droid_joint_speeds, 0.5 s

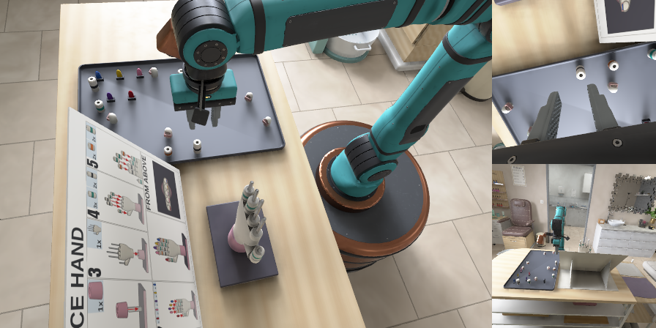R joints 0 -2 98 0 84 92, 638 0 134, 0 0 -100, 100 -3 0, 35. Camera 723 382 692, -23 -42 -88, -96 26 12

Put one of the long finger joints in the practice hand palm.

[0.01, 0.03, 0.14, 0.00, -0.18, -0.01, 0.68]
